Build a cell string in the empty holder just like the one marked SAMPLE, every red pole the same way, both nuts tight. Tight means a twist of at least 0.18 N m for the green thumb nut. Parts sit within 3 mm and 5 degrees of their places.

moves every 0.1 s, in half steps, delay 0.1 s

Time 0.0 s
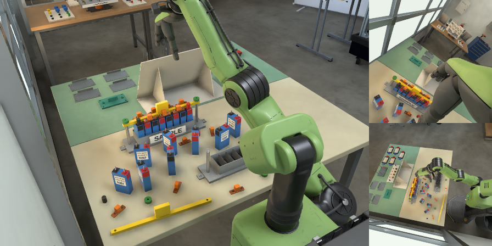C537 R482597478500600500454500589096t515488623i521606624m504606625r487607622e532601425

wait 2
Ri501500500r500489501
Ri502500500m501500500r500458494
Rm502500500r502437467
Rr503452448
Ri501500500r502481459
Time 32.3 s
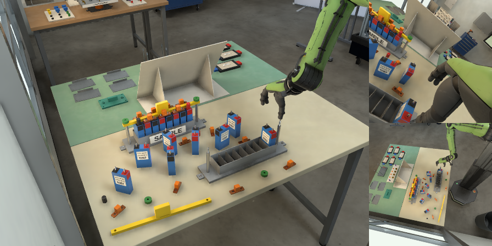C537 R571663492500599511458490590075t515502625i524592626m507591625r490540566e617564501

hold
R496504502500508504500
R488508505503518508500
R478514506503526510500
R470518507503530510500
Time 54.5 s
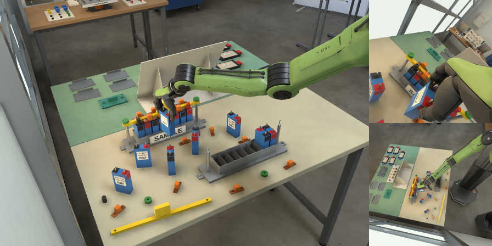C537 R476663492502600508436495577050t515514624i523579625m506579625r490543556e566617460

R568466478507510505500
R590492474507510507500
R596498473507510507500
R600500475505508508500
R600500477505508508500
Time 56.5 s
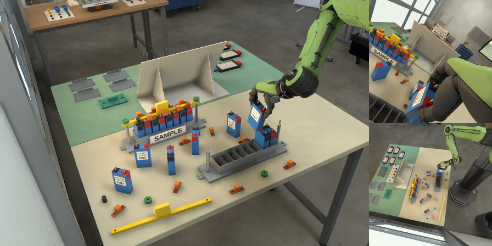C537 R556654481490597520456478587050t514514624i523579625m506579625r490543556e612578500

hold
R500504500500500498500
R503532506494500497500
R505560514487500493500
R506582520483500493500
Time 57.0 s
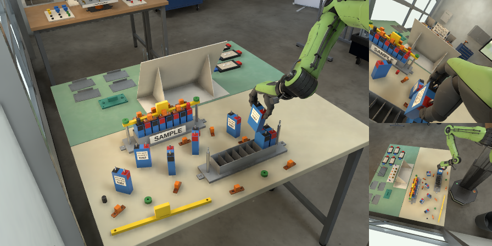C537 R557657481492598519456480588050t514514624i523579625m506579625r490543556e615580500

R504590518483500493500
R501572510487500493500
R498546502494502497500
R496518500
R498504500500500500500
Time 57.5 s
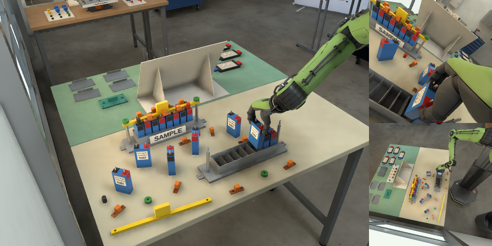C537 R558677485498600507456493590050t514514624i523579625m506579625r490543556e627596492

hold
hold
hold
R500502498498500500500
R500508500498498500500
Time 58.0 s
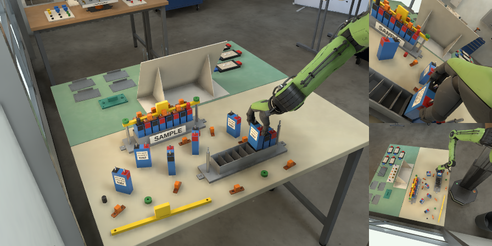C537 R557678485498600507456493590050t514514624i523579625m506579625r490543556e627597491

R500510500
R500510500498500498500
R500510500
R500510500
R500508500
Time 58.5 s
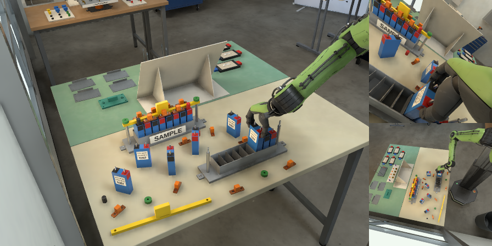C537 R557681485499600505455495589050t514514624i523579625m506579625r490543556e628599490

R500508500
R500510500498500498500
R500510500
R498510500
R500510500
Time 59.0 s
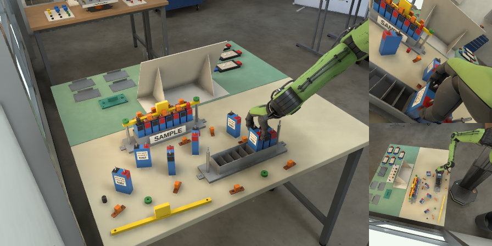C537 R557684485500600504455497589050t514514624i523579625m506579625r490543556e629602488

R500508500
R498508500500500500500
R498510500498500500500
R500510500
R500508500500500498500m500482495
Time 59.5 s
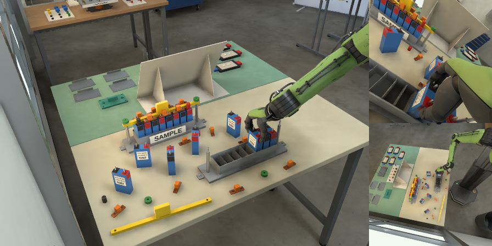C537 R557687486501600502456498590050t514514624i523579625m506579625r490543556e630605486

R500508500
R500506500
hold
hold
hold
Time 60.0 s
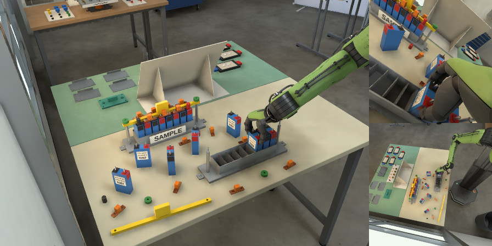C537 R557689486502600502455499590050t514514624i523579625m506579625r490543556e630607484

R500498500
hold
hold
hold
hold
R500498500
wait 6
R500500500t502528494i499486498m500485496
Rt501512499i500494500m500493499
Rt500499500i500501500m500501500
Rt500498500i500502500m500502500
Rt500497500i500503500m500502500
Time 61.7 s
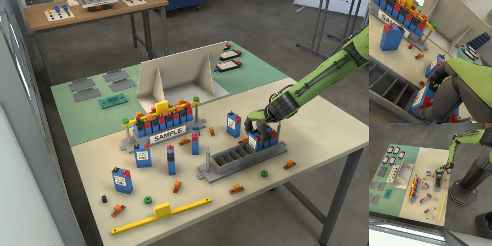C537 R557689486502600502456499590052t514513624i524580626m506580626r490543556e630606485

Rt500496500i500503500m500503500
Rt500491500i500509500m500509500r500499504
Rt500491500m500509500r500498506
Ri500506500r500498507
Rt501498500r500499505
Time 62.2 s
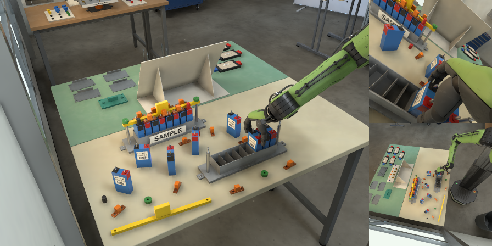C537 R557689486502600502456499590073t514503624i524590626m507590626r490541561e630606485

Rr500500504
R500492498
R500482498502500502500t500501500
R502464500504500504500
R500444500507500505500
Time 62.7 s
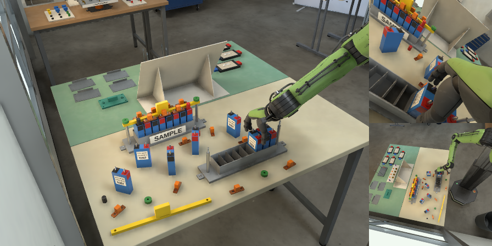C537 R557686486501600503456498590074t515502624i524591626m507591625r490541566e630605486

R490436497509506509500
R475438494509514511500
R458460498509524507500
R446484503506532503500
R438498506502534500500
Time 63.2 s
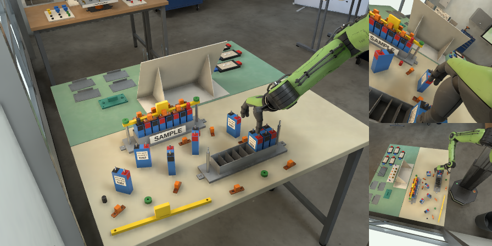C537 R550672485494599511468488594074t515502624i524591626m507591625r490541566e624600490

R437500512500534498500
R439500518498534498500
R442498521498534498500
R452496520498528496500
R464496519498522498500
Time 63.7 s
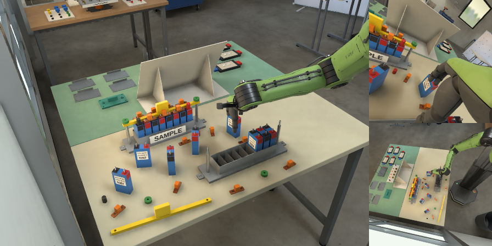C537 R534672489500599510499490599074t515502624i524591626m507591625r490541566e609620476

R479496514500514500500
hold
R500498500500500500500
hold
hold
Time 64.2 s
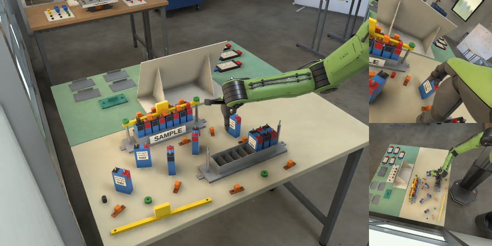C537 R530672491502600509507491599074t515502624i524591626m507591625r490541566e601622473

B506500503
B520500509
B535500515
B547501521
B555501525
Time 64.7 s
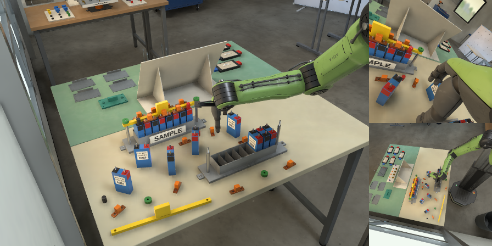C537 R518672487501600509504491599074t515502624i524591626m507591625r490541566e592622471

B557501525
B552501523
B543501520
B530501513
B515500505
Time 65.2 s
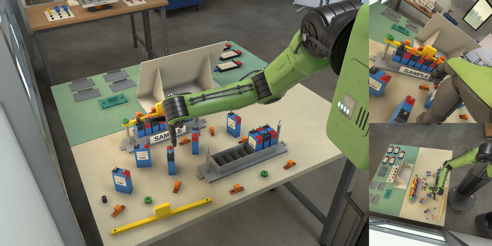C537 R481672471501600510496490599074t515502624i524591626m507591625r490541566e556622462

hold
hold
R506498501
hold
hold
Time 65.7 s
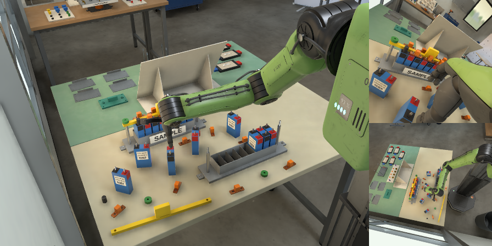C537 R480672471500600510495490599074t515502624i524591626m507591625r490541566e552622461

hold
hold
hold
R500520498496500500500
R498544496494500501500
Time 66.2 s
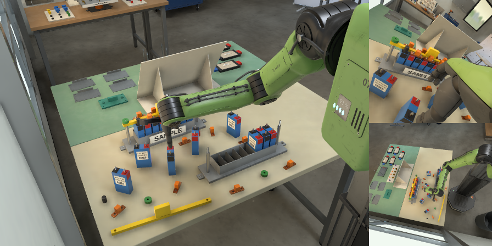C537 R479672471500600509495491599074t515502624i524591626m507591625r490541566e552622461

R498562496490498501500
R498566498490498501500
R500558500492500501500
R500544500494500501500
R500532500496500500500
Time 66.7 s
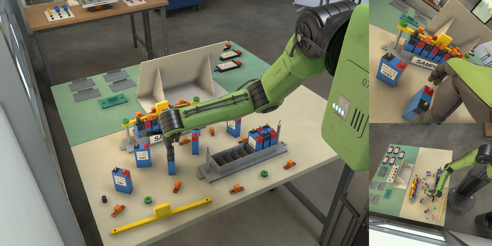C537 R479688470500600501495499600074t515502624i524591626m507591625r490541566e553626456

R500520500
R500510500498500500500
hold
hold
hold
Rt500505500i500496500m500495500
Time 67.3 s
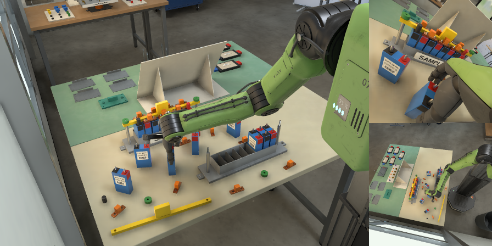C537 R479692470500600499495501600074t515502624i524591626m507591625r490541566e552627454

hold
Rt500505500i500496500m500495500
Rt500504500i500496500m500495500
Rt500504500i500496500m500495500
Rt500504500i500496500m500495500
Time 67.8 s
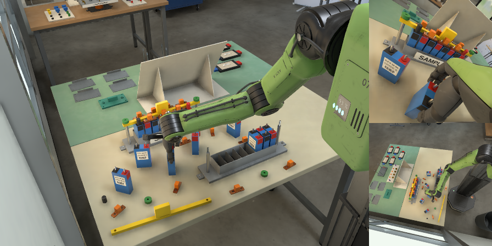C537 R479692470500600499495501600061t515509624i524585626m506584626r490541566e552627454

Rt500504500i500496500m500495500
Rt500504500i500495500m500495500
Rt500504500i500495500m500500499
Rt499500500i500500499m500499500
Rt500512499i499495500m500493499r500500499
Rt501524496i499489499m499487497r500500497
Rt502532493i499484498m499483496
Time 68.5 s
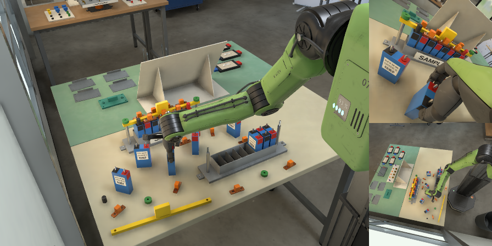C537 R479692470500600500495500600052t515513624i524580626m506580626r490541565e552627454

Rr500500497
Rt503533492i499483497m500482495r500500497
hold
R500494498r500500497
R500482496502500500500
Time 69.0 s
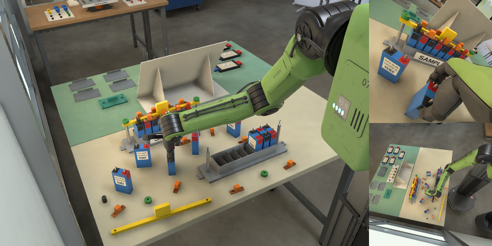C537 R479692470500600500495500600050t515514624i524579626m507579625r490541560e552627454

R500460496504500502500r500501497
R499438492508500501500
R499416490510500499500
R499400488512500497500r500501499
R501394488512498499500
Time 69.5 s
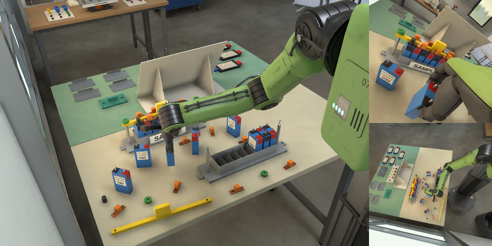C537 R479677468500600506495494600050t515514625i524579626m507579625r490542557e553624458

R505398488512494505500
R504412480511486505500
R497434464504476504500
R486452453498468498500
R475466450497466492500
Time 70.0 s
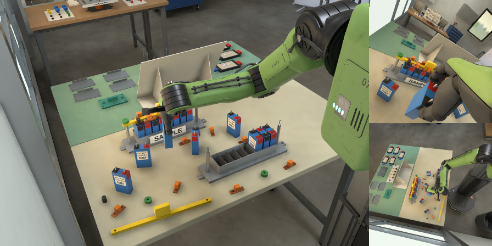C537 R478654462495599513481486597050t515514625i524579626m507579625r490543556e551618464

R472472458497468490500
R479474472501472492500
R488480483502482496500
R495490494500492498500
R500496498500498500500
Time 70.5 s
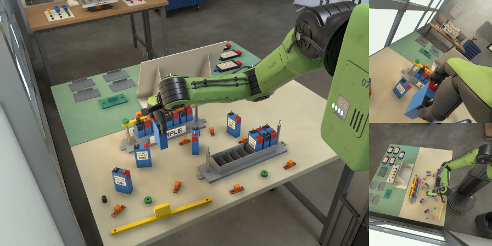C537 R473648455499599512458489590050t515514625i524579626m507579625r490543556e548619462

R500498498
hold
hold
B499500501
B490500511
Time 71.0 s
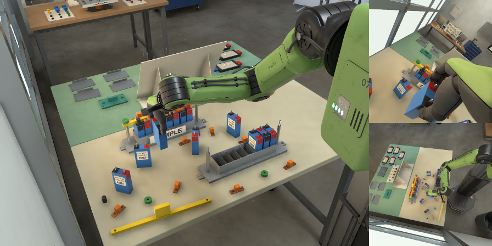C537 R473648455499599512458489590050t515514625i524579626m507579625r490543556e547620462

B476499528
B465499540
R510492499 B464499539
B474499527
B488500511
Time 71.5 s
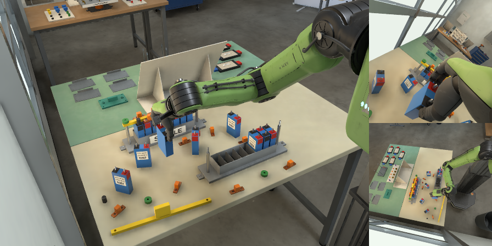C537 R479647445497599512448489585050t515514625i524579625m507579625r490543556e550620460

B490500498
R488504497 B480500494
B466500492
B455501488
B446501486
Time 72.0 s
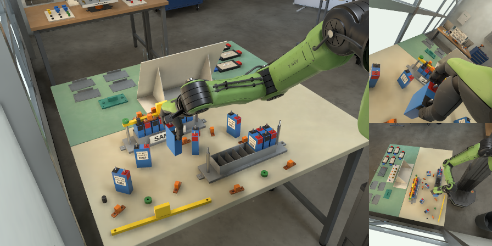C537 R488648450498599512449489585050t516514625i524579625m507579625r490543556e560620464

B439501486
B436501486
B436501485
B438501486
B443501487
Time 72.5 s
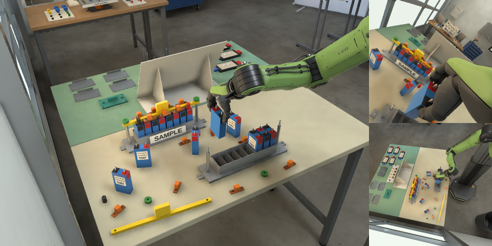C537 R524648468499599512454489588050t516514625i524579625m507579625r490543556e595620478

B451501489
B462500492
B473500495
B486500497
hold
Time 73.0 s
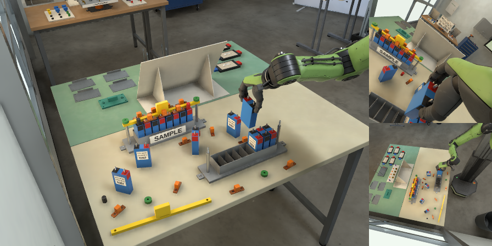C537 R548648479499599512457489589050t516514625i524579626m507579625r490543556e621620487

hold
hold
hold
hold
hold
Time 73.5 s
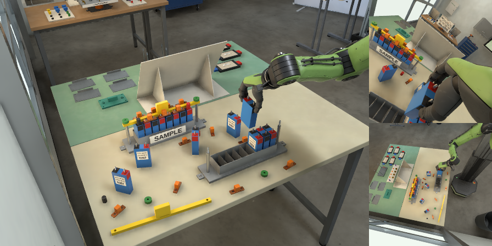C537 R548648478499599512457489589050t516514625i524579625m507579625r490543556e622620487

hold
hold
R500500498
R502508500e500510500
R502522500e498524500
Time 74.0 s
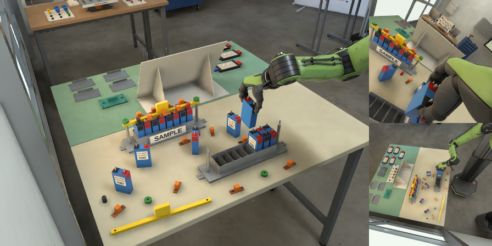C537 R548648478499599512457489589050t516514625i524579625m507579625r490543556e622620487

R500528498e498534500
R500522498e498528500
R500508498
hold
hold
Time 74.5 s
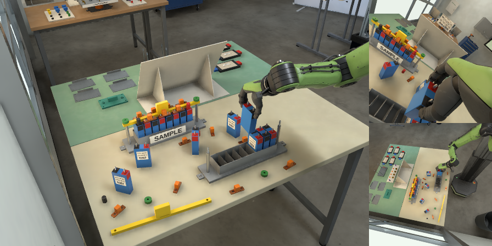C537 R548654479499599512457489589050t516514625i524579625m507579625r490543556e622626487

hold
hold
R502530504498500498500
R507564509496500498500
R511588511492500499500
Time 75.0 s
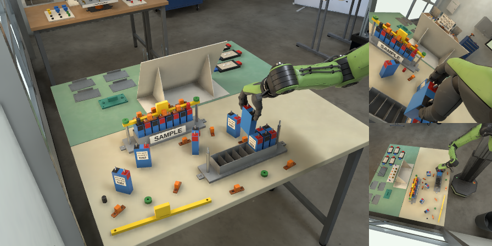C537 R548658479500599511457490590050t516514625i524579625m507579625r490543556e623626487

R509592511490500499500
R505576510492498501500
R502552504494498501500
R500524500
hold
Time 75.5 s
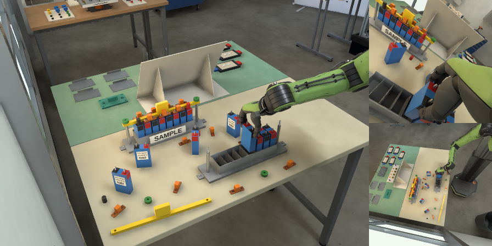C537 R550678482501600504456497590050t516514625i524579625m507579625r490543556e631629485

hold
hold
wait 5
R502504500
R502508500498500500500
R500510500
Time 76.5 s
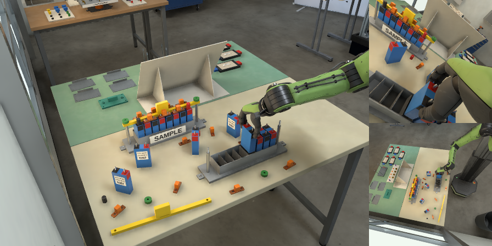C537 R550678482500600504456497590050t516514625i524579625m507579625r490543556e631629485

R500510500
R500510500498500500500
R500508500
R500508500
R502510500498500500500
